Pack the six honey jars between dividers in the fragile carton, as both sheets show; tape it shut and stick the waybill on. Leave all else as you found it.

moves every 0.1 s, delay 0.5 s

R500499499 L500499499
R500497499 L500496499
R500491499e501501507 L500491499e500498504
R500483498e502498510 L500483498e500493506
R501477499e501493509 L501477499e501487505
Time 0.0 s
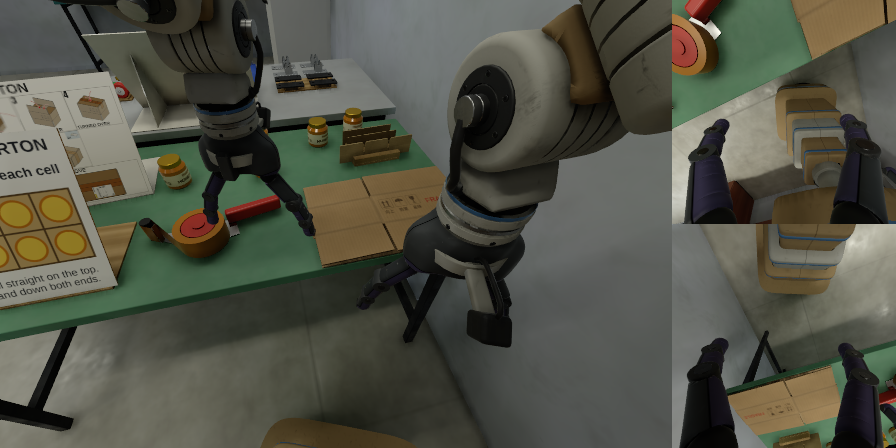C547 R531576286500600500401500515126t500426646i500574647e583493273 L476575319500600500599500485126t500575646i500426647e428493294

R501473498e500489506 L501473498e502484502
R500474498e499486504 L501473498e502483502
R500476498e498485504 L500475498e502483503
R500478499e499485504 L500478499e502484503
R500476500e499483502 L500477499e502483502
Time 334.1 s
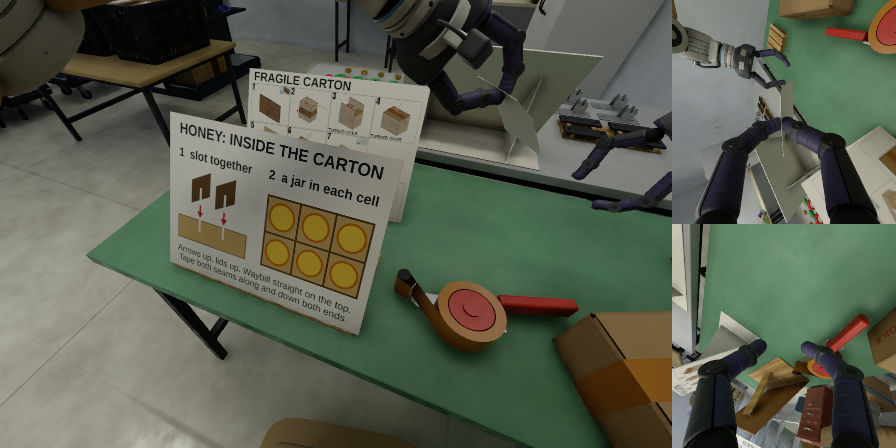C547 R608573338460588524522534409040t500471646i500528647e620512266 L552535334580557519444582487000t500503644i500493645e444508303

B479455478
B477450475
B475446473
B474444472
B475445473
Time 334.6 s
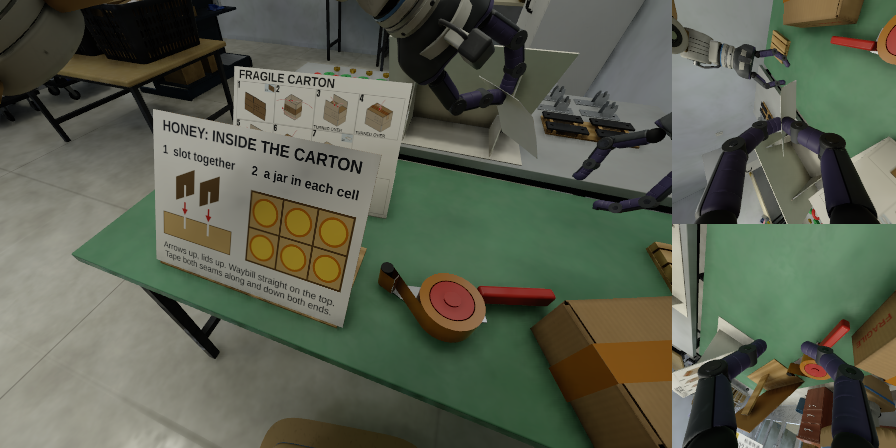C547 R609573337460589523522534409040t500471646i500528647e621512265 L552534333580557518445582487000t500503644i500493645e445508302

B477450475
B479455477
B482462481
B487472486
B492482491
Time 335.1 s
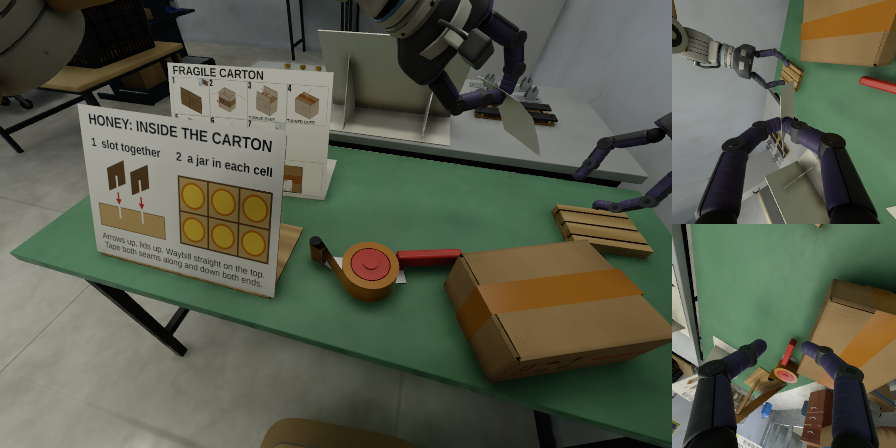C547 R608573338460588524522534409040t500471646i500528647e620512266 L552535334580557518444582487000t500503644i500493645e445508303

hold
hold
hold
hold
hold
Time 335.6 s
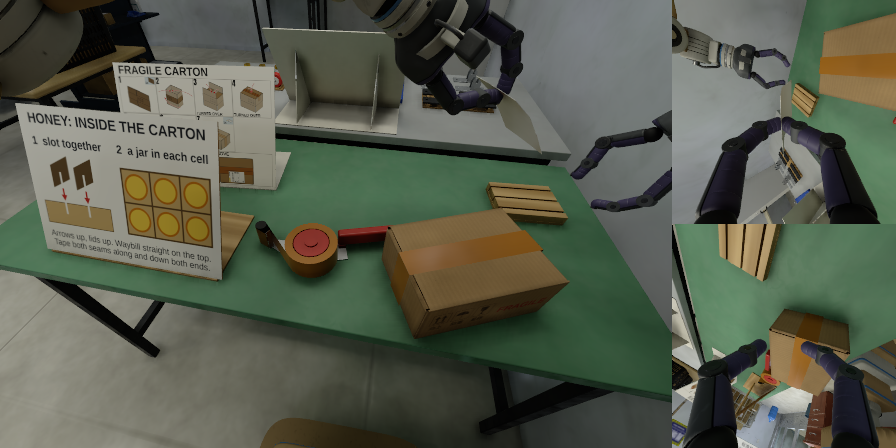C547 R608573338460588524522535409040t500471646i500528647e618512268 L551535334580557519444582487000t500503644i500493645e442508304

hold
hold
R495498499 L498502499
R483499504 L500520499
R470499510 L501539499
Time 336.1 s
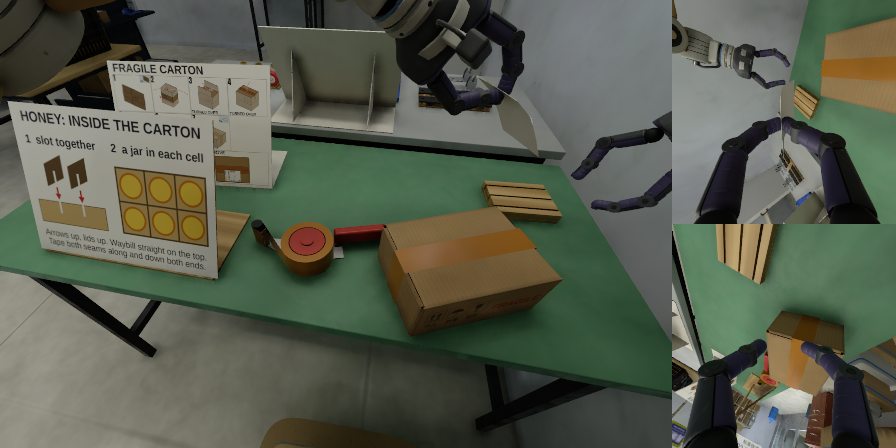C547 R608573338460588524522534409040t500471646i500528647e620512266 L552535334580557518444582487000t500503644i500493645e444508303

R461500514500501500500 L502551499
R459500514 L501553499
R461499513 L502552499e500530509
R463499512 L502548498500501500500e502528507
R476498507 L501529498
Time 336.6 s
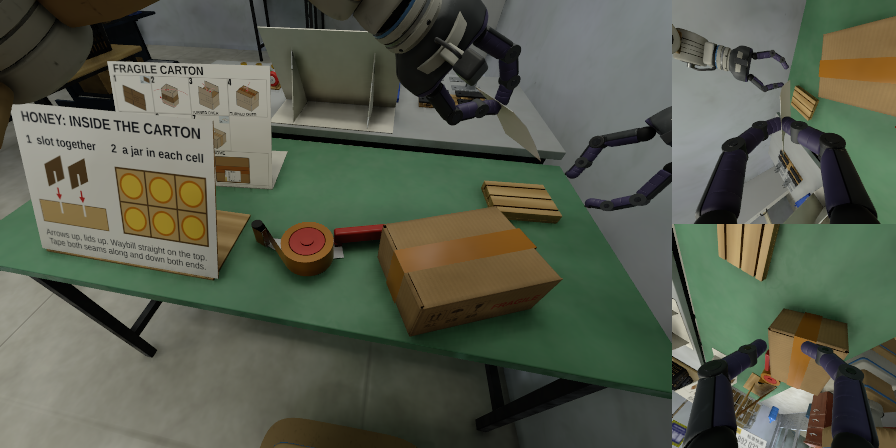C547 R604573339460588524522534409040t500471646i500528647e620513267 L552540334580557519444582487000t500503644i500493645e444510304

L499510498
hold
hold
hold
hold
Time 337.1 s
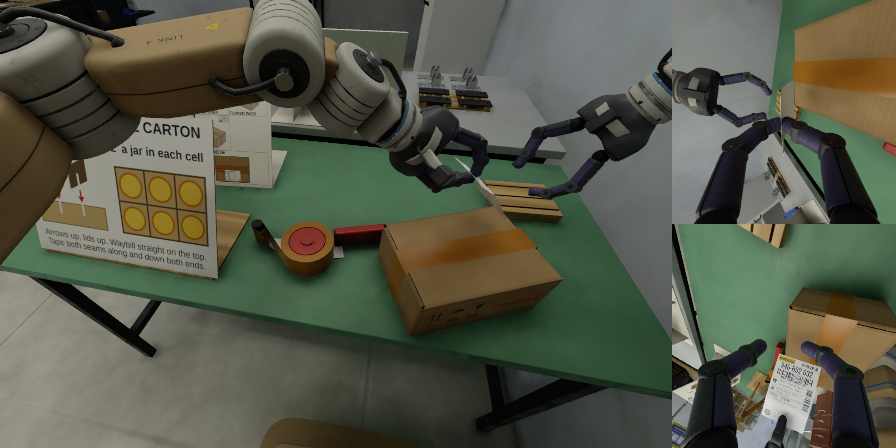C547 R585573346460589524521534408040t500471646i500528647e613513273 L554566334580557518444582487000t500503644i500493645e443525309

R499499498
hold
hold
hold
R498501498 L498510498
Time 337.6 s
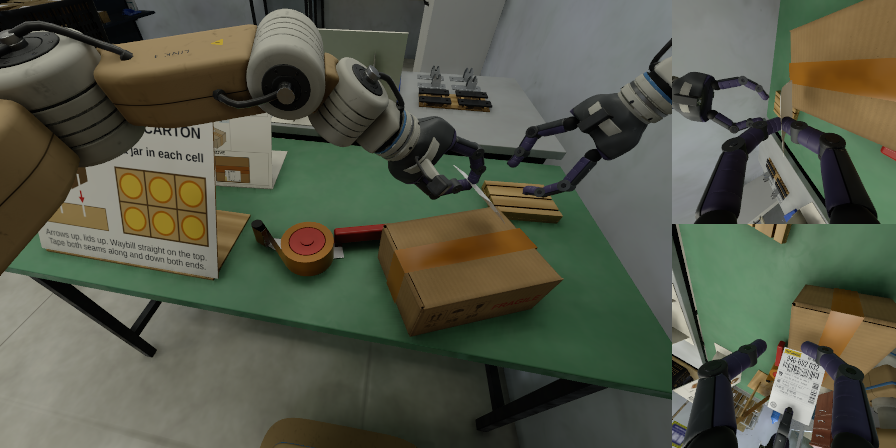C547 R585573347460588524521534408040t500471646i500528647e612514273 L554568334580557518444582488000t500503644i500493645e443527310

R496503498500501500500 L498522497
R495505498 L496527497
R495505498 L494525497
R495504498 L492522497
R495504497 L490521497t500482489i500529481
R496505497 L489520496
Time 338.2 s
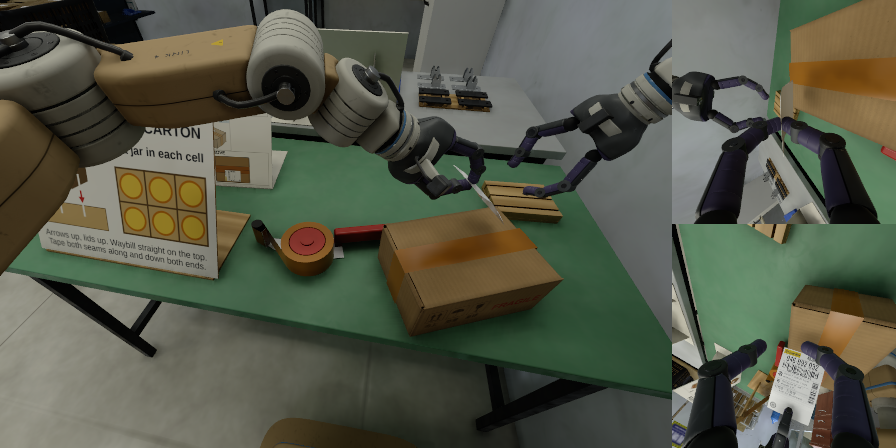C547 R585574347460588524521535409040t500471646i500528647e612514273 L554569334580557518444582488000t500503644i500493645e443528310

R495505498 L489519497e492511501
R489506497 L491516497
R482508495 L492513498
R478509493 L495508498
R479508494
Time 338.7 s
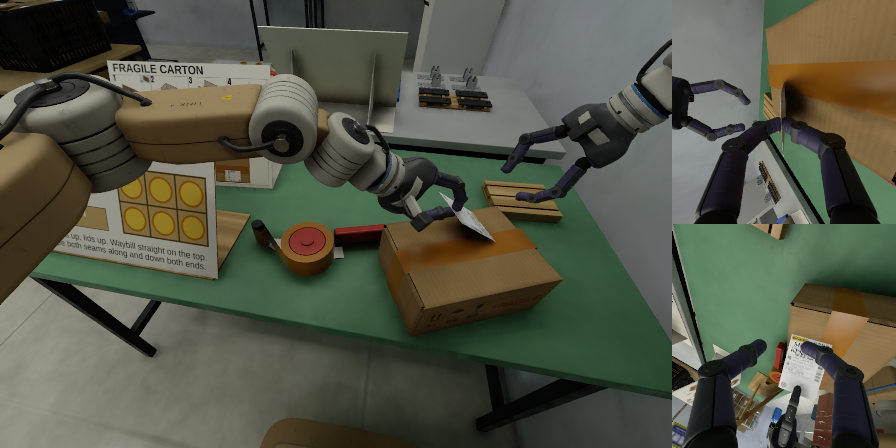C547 R583577346460588524520534408040t500471646i500528647e614516273 L551582332580557518444582488000t500503644i500493645e440537311

R486505496
hold
hold
hold
hold
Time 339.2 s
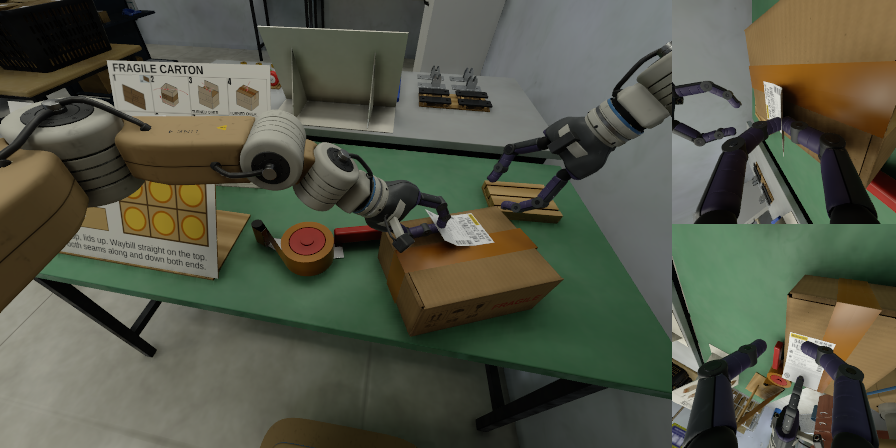C547 R577581345460588524520534408040t500471646i500528647e616519273 L547590332580557518444582488000t500503644i500493645e436542312

hold
hold
hold
R487503496
R478509494
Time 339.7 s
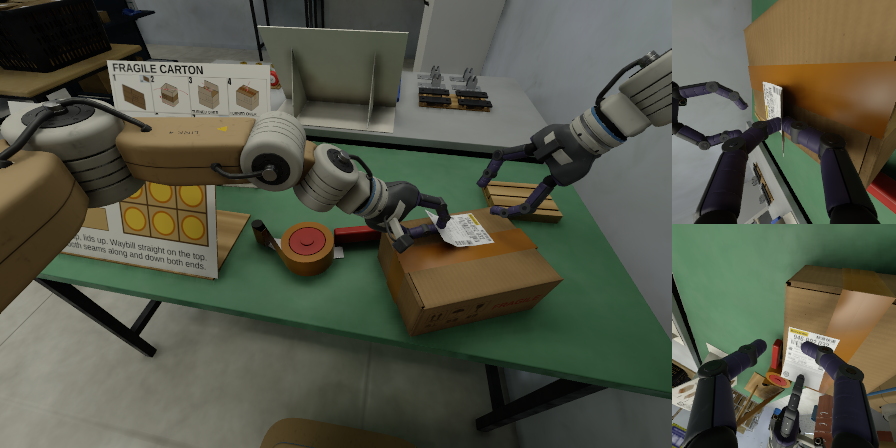C547 R574583344460588524520534408040t500471646i500528647e616520273 L547591332580557518444582488000t500503644i500493645e436542312

R480513494 L499498498
R491514497
R498515498
R499515498
R499508498
R499504499 L499499499
Ri500504502
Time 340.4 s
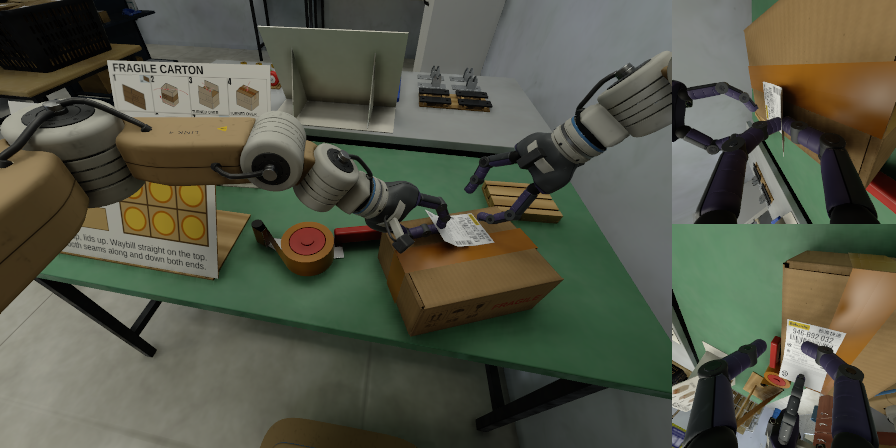C547 R568586343460588524520534408040t500471646i500528647e616522274 L547590332580557518444582488000t500503644i500493645e436542312

R500502500500500500500i500505502
Ri500506502
R500501500i500507502
R500495500
R497488499i500508503
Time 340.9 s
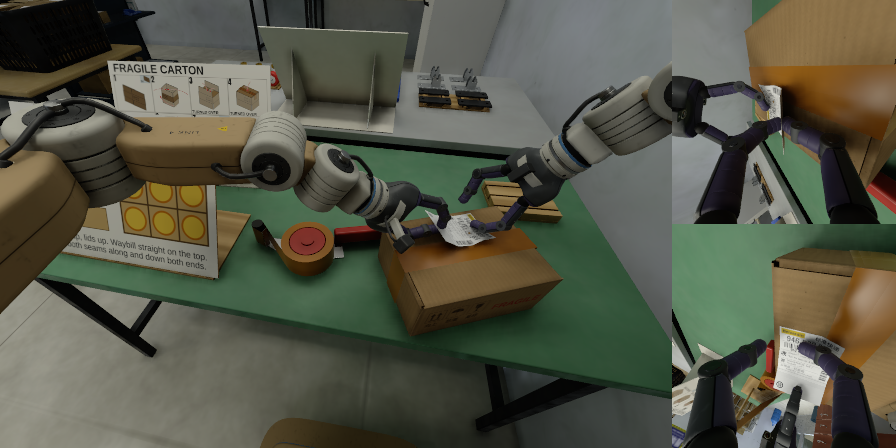C547 R567591343460588524520534408036t500471646i500524645e616525275 L548590332580557518444582488000t500503644i500493645e437542312

R482487495i500507502
R469493491i500501500
R475505493i500497499 L501498499
R490513497i500496499 L503499500
R499511499
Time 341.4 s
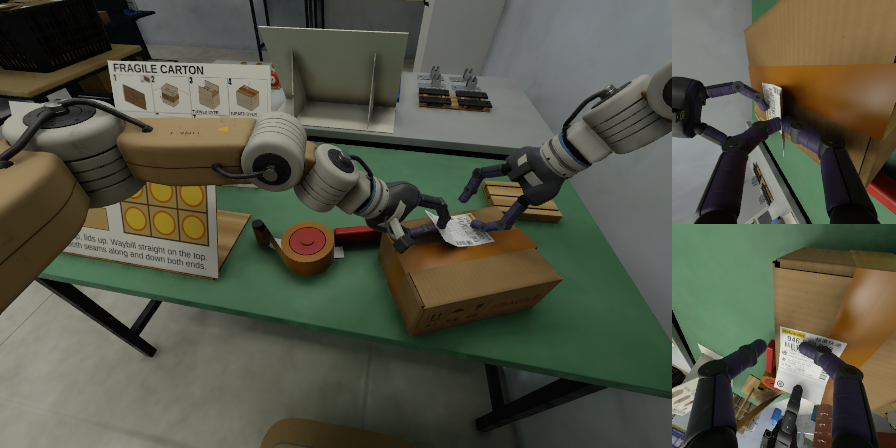C547 R568591343460588524520534408038t500471646i500526646e616525275 L548591332580557518444582488000t500503644i500493645e437542312

Lt500486492i500523487
L500496499t500495498i500508497
Ri500504502 L499495499t500501500i500499500
Ri500505502 L499495499t500503500i500497500
L499495499t500505499i500495499
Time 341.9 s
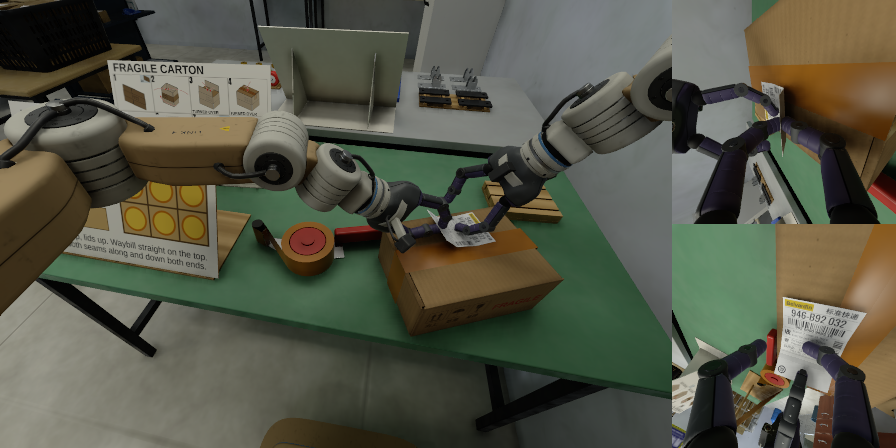C547 R559590341460588524520534408040t500471646i500528646e614525276 L548591332580557518444582488000t500503644i500493645e438542312

Ri500506503 Lt500512500i500489501
Ri500507503 L498496498t500513500i500492501
R500503499 Lt500512500i500494501
Ri500508503 Lt500508500
Ri500509503
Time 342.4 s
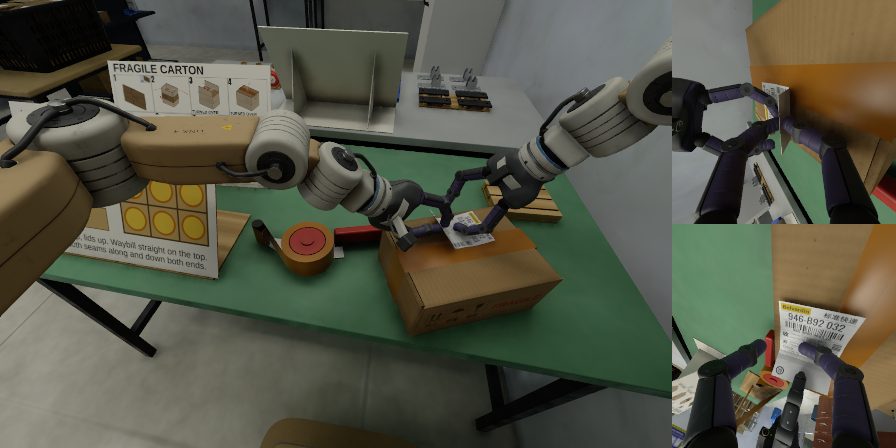C547 R559591341460588524520534408037t500471646i500525645e614525277 L549590332580557518444582488000t500507645i500491645e438542312

Ri500510503 Lt500501500
Lt500498500
Ri500511504 Lt500497500
Ri500512504 Lt500496500
Lt500496500
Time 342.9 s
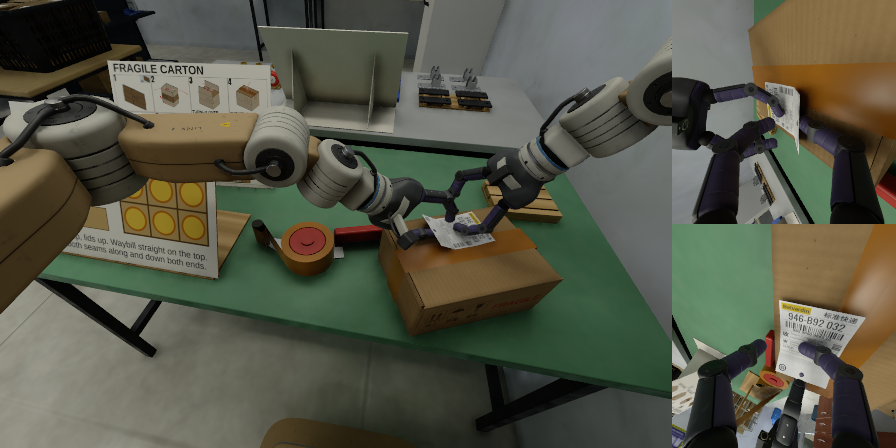C547 R559591341460588524520534408037t500471646i500525645e614525277 L549589332580557518444582488026t500524646i500482646e438541312

Ri500513503 L496498499
L493498498t500497500
Ri500514503 L490498497
L487497497t500496499
Ri500515503 L478495495
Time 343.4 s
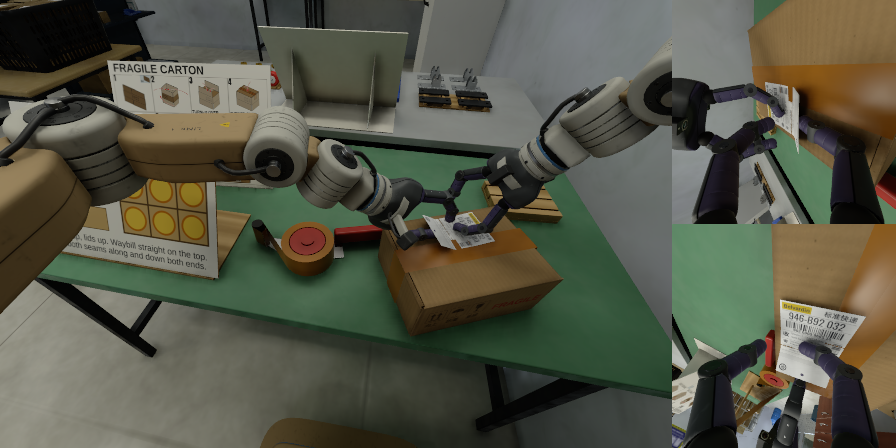C547 R559591341460588524520534408037t500471646i500525646e614525277 L549589332580557518444582488025t500523646i500482646e438541312

R500504499 L467491493t500496498
Ri500516502 L458484492t500495497e461487496
L453476491
R502497499i500517502 L456469491t500493496
R500490498 L463469492t500498498
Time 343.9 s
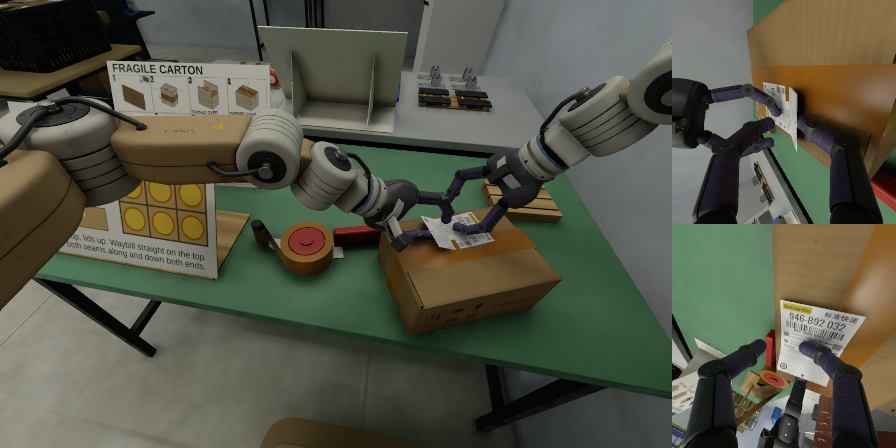C547 R558591341459588524520534408037t500471646i500525647e614525276 L546589331580557518444582488023t500522648i500482646e434542312

R484490495 L471468494t500502501
R466497491i500500499 L473467493
R468506492i500490499 L472467493
R485511496i500488498 L472469494
R497509498i500490499 L481478495
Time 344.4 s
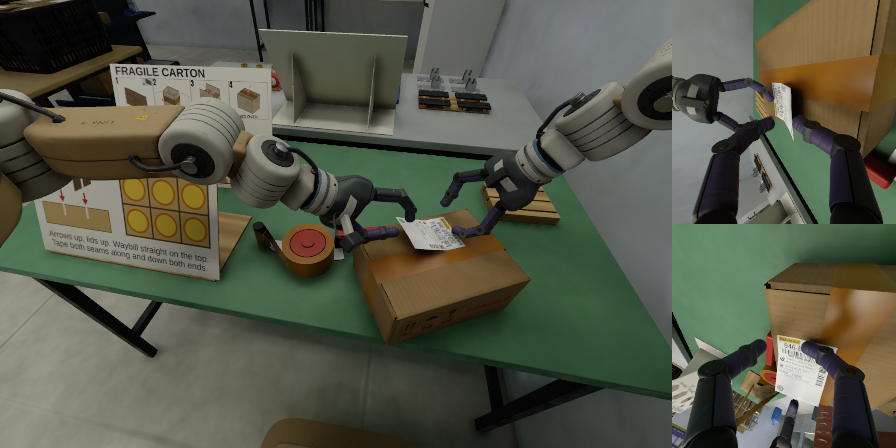C547 R559592341460588524520534408042t500471646i500530647e614526277 L528583327580557518445582488019t500517645i500481646e417538309

R501506500i500495500 L493490497
hold
hold
R501498499i500503502
R501492500
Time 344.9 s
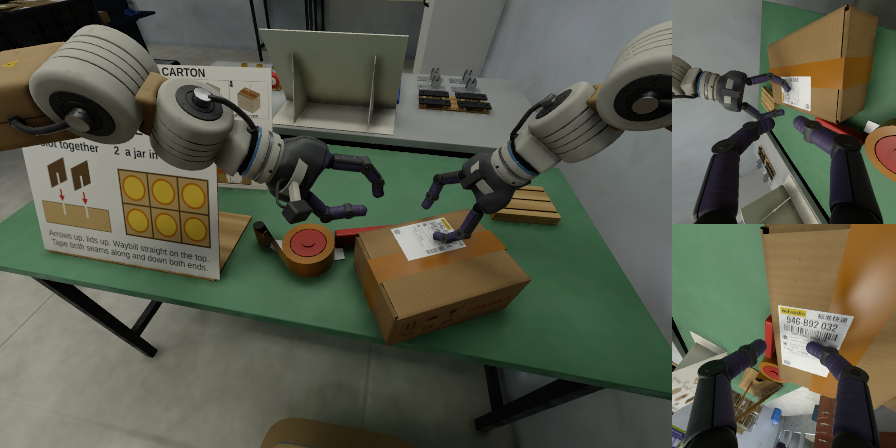C547 R549592339460588524520534408044t500471646i500532647e611526279 L514567324580557518444582488021t500519646i500481646e403529303

R499490509i500504502
R496492518
R496502516i500501500
R498510507
R500509500
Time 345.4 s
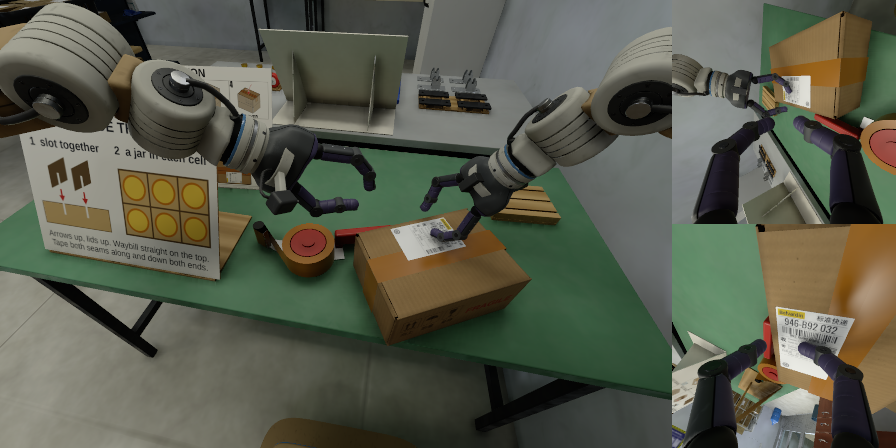C547 R548593339460588524520534408036t500471646i500524645e611527280 L512565324580557518444582488021t500519646i500481646e401528302

hold
hold
Ri500504502
R501498500i500505502
R502493500i500506502
